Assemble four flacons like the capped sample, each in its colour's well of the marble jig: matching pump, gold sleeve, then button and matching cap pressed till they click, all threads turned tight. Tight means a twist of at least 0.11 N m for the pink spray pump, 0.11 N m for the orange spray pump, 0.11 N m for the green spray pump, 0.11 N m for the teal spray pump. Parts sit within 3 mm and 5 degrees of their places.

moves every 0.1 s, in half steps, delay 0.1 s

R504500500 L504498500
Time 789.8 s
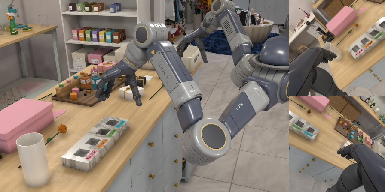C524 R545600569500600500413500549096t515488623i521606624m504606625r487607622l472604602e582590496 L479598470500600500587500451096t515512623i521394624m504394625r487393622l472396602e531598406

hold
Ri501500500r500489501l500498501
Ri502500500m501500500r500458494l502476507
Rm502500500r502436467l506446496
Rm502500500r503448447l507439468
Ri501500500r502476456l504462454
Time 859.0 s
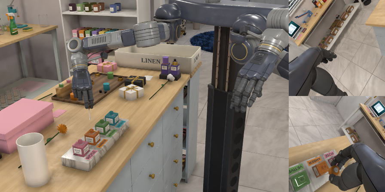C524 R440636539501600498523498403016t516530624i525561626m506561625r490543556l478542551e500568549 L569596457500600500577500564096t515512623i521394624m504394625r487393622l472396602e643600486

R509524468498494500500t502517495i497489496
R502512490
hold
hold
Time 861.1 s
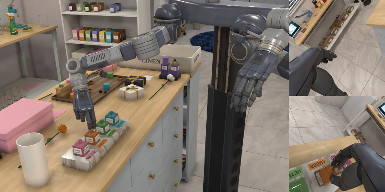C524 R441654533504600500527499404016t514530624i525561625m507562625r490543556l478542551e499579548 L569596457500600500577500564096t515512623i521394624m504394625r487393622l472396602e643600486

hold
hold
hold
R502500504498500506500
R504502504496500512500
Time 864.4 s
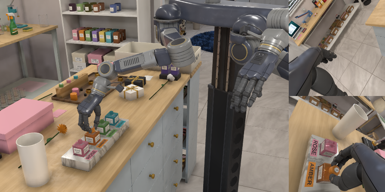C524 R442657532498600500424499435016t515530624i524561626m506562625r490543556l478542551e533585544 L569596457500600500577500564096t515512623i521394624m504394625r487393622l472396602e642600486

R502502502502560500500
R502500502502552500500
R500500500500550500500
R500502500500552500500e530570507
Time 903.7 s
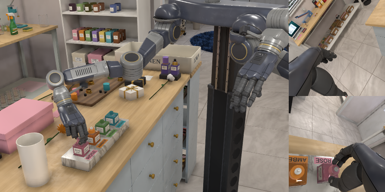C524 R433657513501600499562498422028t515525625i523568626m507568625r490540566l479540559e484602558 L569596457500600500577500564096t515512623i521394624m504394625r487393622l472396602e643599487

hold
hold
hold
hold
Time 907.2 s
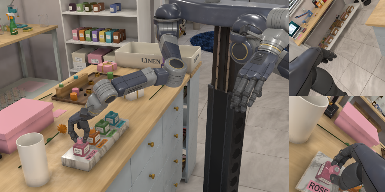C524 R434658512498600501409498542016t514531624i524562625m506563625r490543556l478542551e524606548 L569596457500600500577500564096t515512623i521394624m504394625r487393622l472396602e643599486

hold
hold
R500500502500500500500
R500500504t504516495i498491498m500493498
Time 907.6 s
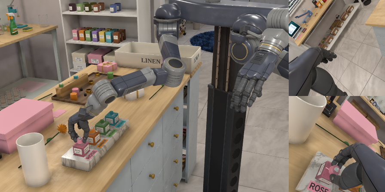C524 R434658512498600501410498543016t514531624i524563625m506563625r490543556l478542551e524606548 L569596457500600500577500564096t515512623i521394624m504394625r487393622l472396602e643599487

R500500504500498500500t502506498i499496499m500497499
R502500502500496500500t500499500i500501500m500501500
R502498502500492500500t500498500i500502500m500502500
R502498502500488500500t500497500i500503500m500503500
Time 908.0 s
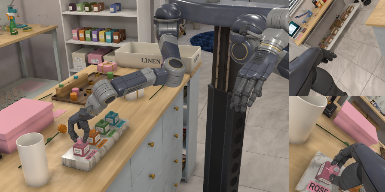C524 R434658512498600501409498541019t514530624i524564626m506564625r490543556l478542551e524606548 L569596457500600500577500564096t515512623i521394624m504394625r487393622l472396602e643599486

R500500504498466500500t500496500i500504500m500504500e526502501
R500500504498440500500t500496500m500504500r500499502l500499501
R502498504500426500500t501497500m500504500r500498506l501498505
R502498506500424500500t501499500m499500500r500499505l500498504
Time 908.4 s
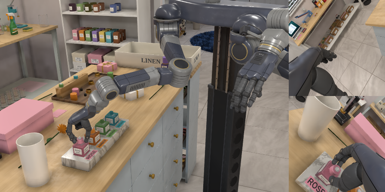C524 R434658512498600500400498509028t514526624i524568626m506569625r490542557l478542551e530607548 L569596457500600500577500564096t515512623i521394624m504394625r487393622l472396602e643599486

R500498506500424500500m500499500r500499503l501498506e506504502
R498498506500422502500r500498504e484536512
R498500506500420502500l501499504e464562523
R498498504500412500500e437572533
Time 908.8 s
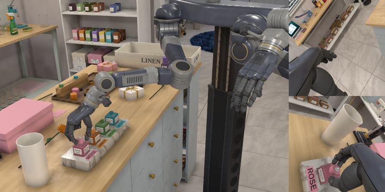C524 R434658513498600499412498452028t515525624i524569626m506569625r490540563l479539558e532610549 L569596457500600500577500564096t515512623i521394624m504394625r487393622l472396602e643599486

R500500504500400498500r500500502
R502502504500394498500
R500500502498392500500r500501501
R500500502498392498500r500501501
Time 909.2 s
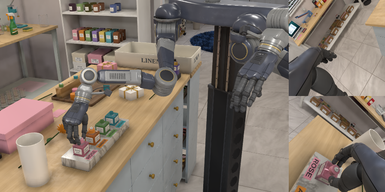C524 R434658513499600499468498405028t515525624i524569626m506569625r490539565l479539559e516619554 L569596457500600500577500564096t515512623i521394624m504394625r487393622l472396602e643599487

R502500504500392498500
R502500506500398498500e390456524
R500500506500412498500
R500498504500436498500
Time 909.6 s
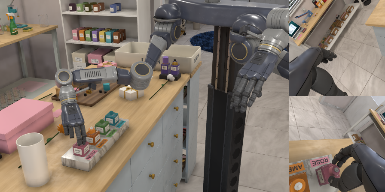C524 R433658513501600498544498410028t515525624i524569626m506569625r490540566l479539560e492613558 L569596457500600500577500564096t515512623i521394624m504394625r487393622l472396602e643599487

R502498506500468500500
hold
hold
hold
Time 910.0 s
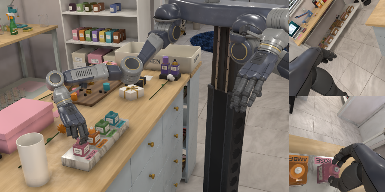C524 R433658513501600499563498422028t515525624i524569626m506569625r490540566l479539560e482608562 L569596457500600500577500564096t515512623i521394624m504394625r487393622l472396602e643599487

hold
Rt500504500i500495500m500497500
Rt500505500i500493500m500495500
Rt500505500i500493500m500495500
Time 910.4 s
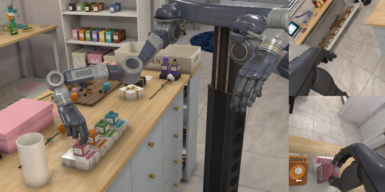C524 R433658513501600499563498422025t515527624i524566626m506567625r490540566l479539560e482608562 L569596457500600500577500564096t515512623i521394624m504394625r487393622l472396602e643599487

Rt500505500i499493499m500495500
Rt500502499i499496499m500499499
Rt501510497i499494498m500496498r500500498l500501499
Rt502518494i498491497m499493497r500500497l500500497
Rt502521493i498489496m499492497l501500497
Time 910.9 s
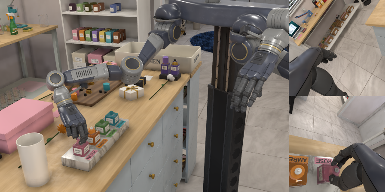C524 R433658513501600499562498422019t515529624i524562626m506564625r490540566l479539559e482608562 L569596457500600500577500564096t515512623i521394624m504394625r487393622l472396602e643599487

R500498504500504500500m500491496r500500497l501500497
R500498502500530500500i498488496m500492497r500500497l501501497
R500498500500560500500
R502498502500586500500r500500497l500500498e591540470
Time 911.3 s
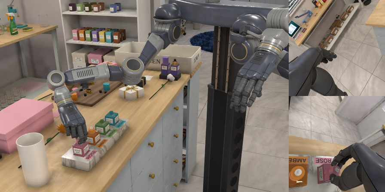C524 R433658513501600499555498416016t514531624i524562626m506563625r490540562l479539555e485610560 L569596457500600500577500564096t515512623i521394624m504394625r487393622l472396602e643599487

R504500502500602500500l500500498
R504500504500608500500t504519494i498489497r500501497l500500498e610534480
R500500504500608500500
R500500504500606502500e596516494
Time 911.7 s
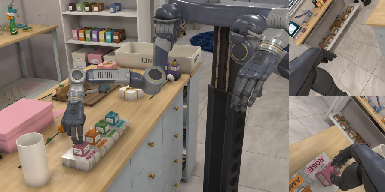C524 R434658513500600498484498401016t513531624i524561626m506563625r491540559l479540553e508618555 L569596457500600500577500564096t515512623i521394624m504394625r487393622l472396602e643599487

R500500502502602502500r499501499l500501499
R500500502502594500500
R500498502500588500500
R500500502500586500500t505519494i498489496r500501499l500501499e530480491
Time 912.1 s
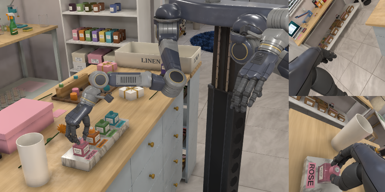C524 R434658513499600499420498440016t514531624i524561626m506563625r490541557l479541552e526620554 L569596457500600500577500564096t515512623i521394624m504394625r487393622l472396602e643599486

R500500502502584500500
R502500500502584500500e490478488
R500500502500584500500
R500500502500584500500
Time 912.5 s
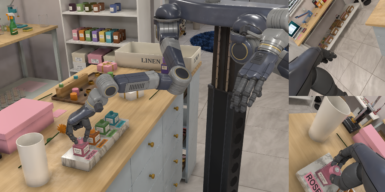C524 R434658512498600500400498500016t514531624i524562626m506563625r490542556l478542551e529616552 L569596457500600500577500564096t515512623i521394624m504394625r487393622l472396602e643599486

R500498502502566500500
R500498504500532500500
hold
hold
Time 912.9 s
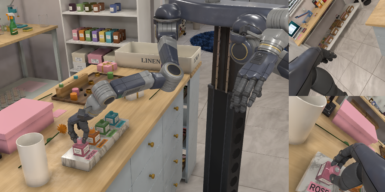C524 R433658512498600501410498544016t514531624i524561626m506563625r490542556l478542551e521612550 L569596457500600500577500564096t515512623i521394624m504394625r487393622l472396602e643599486

hold
hold
R502498502500498500500t502510497i499494498m500496498
R502498502500494500500t499500500i500500501m500500501
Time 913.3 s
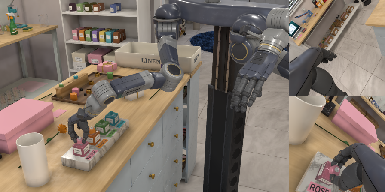C524 R434658512498600501410498544016t515531624i524562626m506563625r490542556l478542551e521612550 L569596457500600500577500564096t515512623i521394624m504394625r487393622l472396602e643599487

R502498502500492500500t500498500i500501500m500502500
R500498504500486500500t500497500i500503500m500503500
R500500504500462500500t500497500i500503499m500504499e528510505
R502500502500436500500t500497500i500504500
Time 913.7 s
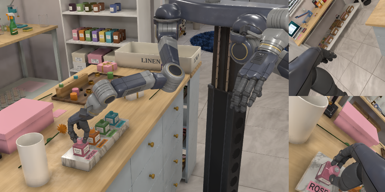C524 R434658512498600501408498538021t514528624i524564626m506565625r490542556l478542551e522613550 L569596457500600500577500564096t515512623i521394624m504394625r487393622l472396602e643599487

R502500504500422500500i500505500r500499502l500499501
R500498506500416500500i499503499r500500504l500499503e512544524
R498498506500412500500i499501499r500499503l500499503e481564538
R498498504498408500500t501500500r500499506l501499506e465552531
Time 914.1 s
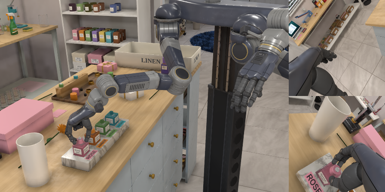C524 R434658512498600500401498484028t514526624i524569626m506568625r490542558l478541552e529619554 L569596457500600500577500564096t515512623i521394624m504394625r487393622l472396602e643599487

R500500504498404500500l500500504
R500500504500400500500r500499505l500500503
R500498504500398500500r500500502l500500502
R500498502500394498500r500500502e408478500
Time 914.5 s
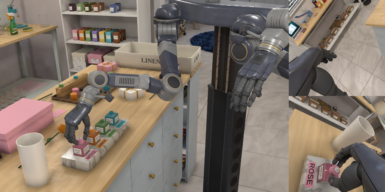C524 R433658513498600499437498423028t515526624i523569625m506568625r490540564l478540557e519627559 L569596457500600500577500564096t515512623i521394624m504394625r487393622l472396602e643599486

R500500504500392498500
R500500504498392498500
R500500504500396498500l501499501e392446516
R500498506500408498500
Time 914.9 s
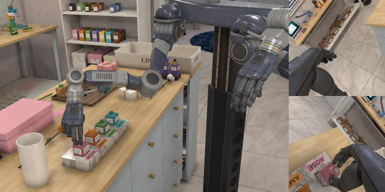C524 R433658512500600498512498401028t515526624i523569625m506568625r490540566l478540559e498621560 L569596457500600500577500564096t515512623i521394624m504394625r487393622l472396602e643599486

R502496506500426498500
R502498506500458500500
hold
hold
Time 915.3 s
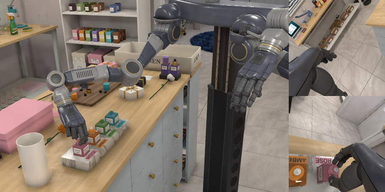C524 R433658513501600499562498421028t515526624i523569625m506568625r490540566l479539560e482611564 L569596457500600500577500564096t515512623i521394624m504394625r487393622l472396602e643599487

hold
hold
hold
Rt500504500i500496500m500496500
hold
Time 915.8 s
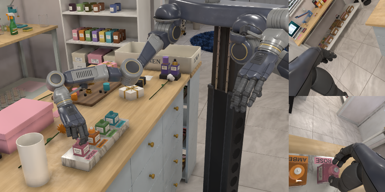C524 R433658513501600499562498421028t515526624i523569625m506568625r490540566l479539560e482610564 L569596457500600500577500564096t515512623i521394624m504394625r487393622l472396602e643599487

Rt500504500i500496500
Rt500499500i500496500m500496500
Ri500496500
Ri500498500m500496500
Rt500504499m500500499
Rt501512497i499496498m500497498r500500498l500501498
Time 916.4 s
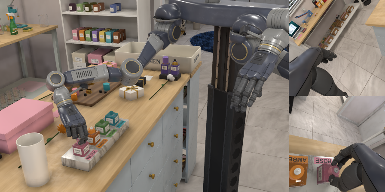C524 R433658512501600499562498421020t515527624i524563625m506562625r490540566l479539560e482611564 L569596457500600500577500564096t515512623i521394624m504394625r487393622l472396602e643599487

Rt501519495i499492497m500493497r500500497l500500497
Rt501519494i499491497m500492497
R502498502500518500500i499490497r500500497l501500497
R502498502500544500500m500492497r500500497
R502498502498568500500t502517495l501501498
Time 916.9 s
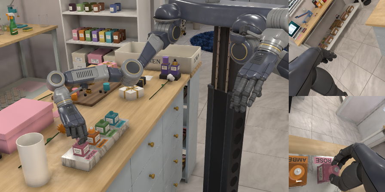C524 R433658513501600499557498418017t515530624i524562625m506562624r490540563l479539556e483612563 L569596457500600500577500564096t515512623i521394624m504394625r487393622l472396602e643599487

R502498504500586500500m499491497r500500497l500500498e588546480
R502500504500594500500
R502500502500594500500t504518494r500500497l500500498
R502500502500594500500e588526494
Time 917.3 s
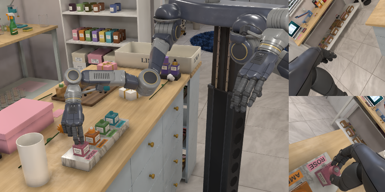C524 R433658513500600498500498400016t514530624i524561625m506562625r491540560l479540554e502622559 L569596457500600500577500564096t515512623i521394624m504394625r487393622l472396602e643599487

R500500502500596500500
R500500502502596500500r499501499l500501499
R502500502502594500500e562498493
R502500502500594502500
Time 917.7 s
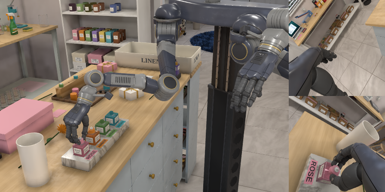C524 R433658513499600498433498426016t514530624i524562625m506562625r490540558l479540552e520627559 L569596457500600500577500564096t515512623i521394624m504394625r487393622l472396602e643599486

R500500502502592502500t504518495r500501499l500501499
R500500500502590500500
R502500500502590500500
R500500500500588500500r500502499
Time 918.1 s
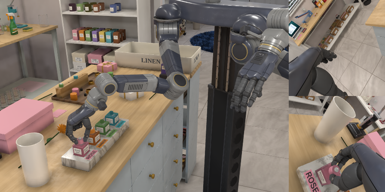C524 R434659513498600499401498487016t515530624i524562625m506562625r490541557l478541551e527624556 L569596457500600500577500564096t515512623i521394624m504394625r487393622l472396602e643599486

R500500500500580500500
R500498502500560500500
R500498502500530500500
hold
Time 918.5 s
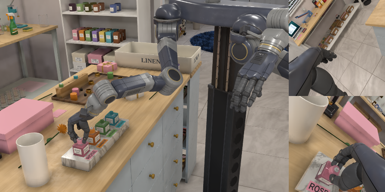C524 R434659513498600500410498543016t515530624i524562625m506562625r490543556l478542551e519617552 L569596457500600500577500564096t515512623i521394624m504394625r487393622l472396602e643599486

hold
R500500504500498500500t503514496i498492498m500493497
R500500504500494500500t501506499i499497499m500497499
R500498502500492500500t500499500i500501500m500501500
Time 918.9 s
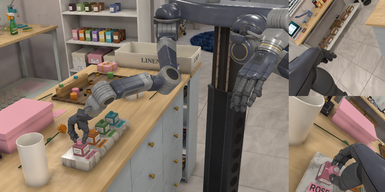C524 R433658513498600501411498545017t515530624i524562625m506562625r490543556l478542551e519617552 L569596457500600500577500564096t515512623i521394624m504394625r487393622l472396602e643599486

R500500502500486500500t500498500i500502500m500502500e510502500
R502500502500462498500t500497500i500503500m500503500
R502500504500436498500t500497500i500503500m500504500
R500500506500418500500i500503500e519556534
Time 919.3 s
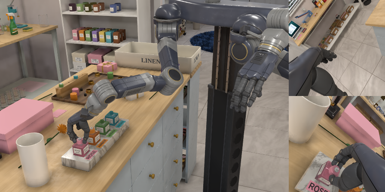C524 R433659512498600501405498531021t515528624i524565625m506564625r490543556l478542551e522618553 L569596457500600500577500564096t515512623i521394624m504394625r487393622l472396602e643599486

R500498504500408502500e499562544
R500498504500404500500m500502500r500498504l500499504
R500498504498402500500l500499503
R498500504498400500500r500498507l501498506
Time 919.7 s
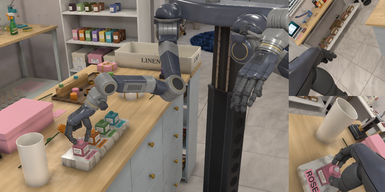C524 R434659513498600500406499465027t515525624i524567625m506567625r490543557l478541552e523629560 L569596457500600500577500564096t515512623i521394624m504394625r487393622l472396602e643599486

R500500504500400500500m501500500r500500504l500500503
R500498502500398500500i500501500r500500504l500500503
R500498502498394498500l500500502e412472496
R500500504498392498500r500500502
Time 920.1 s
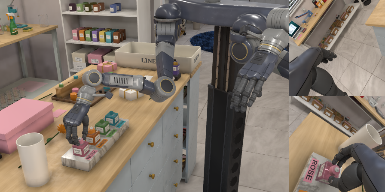C524 R433659513498600499457498410027t515525624i524568625m506568625r490541563l478540557e512630563 L569596457500600500577500564096t515512623i521394624m504394625r487393622l472396602e643599487

R500498504500392498500r500500502
R500498506500398498500l501500501
R500498506500408498500r500499501
R500498506500436498500
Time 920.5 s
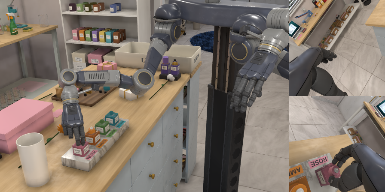C524 R433659512500600498535498406028t515525624i524569625m507568625r490541565l478540558e490620564 L569596457500600500577500564096t515512623i521394624m504394625r487393622l472396602e643599487

R502496506498472500500l500499501
hold
R502498504500500500500
hold
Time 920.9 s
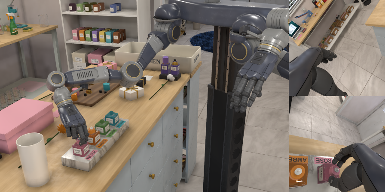C524 R433658513501600498561498420028t515525624i524569625m507568625r490540566l479539560e481614566 L569596457500600500577500564096t515512623i521394624m504394625r487393622l472396602e643599487

hold
R500500504t500505500i500495500m500496500
hold
Rt500505500i500495500m500496500
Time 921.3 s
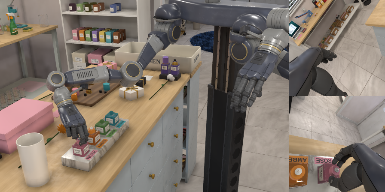C524 R433659513501600498560498420026t515526624i524568625m507567625r490540566l479539560e481613566 L569596457500600500577500564096t515512623i521394624m504394625r487393622l472396602e643599487

Rt500505500i500495500
Rt500499500i500495500m500501500
Rt500502500i499499500m500499500
Rt501511496i499496498m499495498r500500499l500501499
Rt502520494i498493497m499491497r500500497l501500497
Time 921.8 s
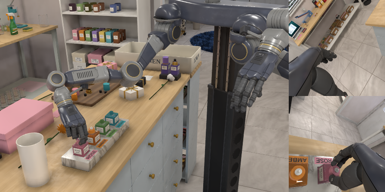C524 R433658513501600498560498420020t515528625i524563626m507565625r490540566l479539560e481614566 L569596457500600500577500564096t515512623i521394624m504394625r487393622l472396602e643599487

R500500502500514500500t502516495m499493498
R500498500500542500500t502517495i499492497m500493497r500500497l501501497e542528487
R500498500500568500500i499491497m500492497r500500497l501500497
R500500502500584500500t502519494i498490497r500500497
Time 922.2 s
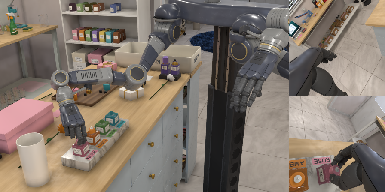C524 R433658513501600498542498409017t515531624i524562625m506564625r490540563l479540556e485617564 L569596457500600500577500564096t515512623i521394624m504394625r487393622l472396602e643599487

R500500502500592500500t502521493m500491496r500500497l500500498e590550490
R500500502500596500500t503523492i498489497m500490496r500500497l500500498
R500500504500596500500i498489496l500500498e588532496
R500500504500596500500t504523491r500501498l500501498
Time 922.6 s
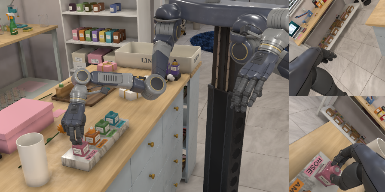C524 R433659513500600498472498404016t514531624i524562625m507564625r491540559l479539553e505628562 L569596457500600500577500564096t515512623i521394624m504394625r487393622l472396602e643599486

R500500502500596500500
R500500502500596500500
R500500502500596500500t504523492m499489496r499501499l500501499
R500498502502596500500
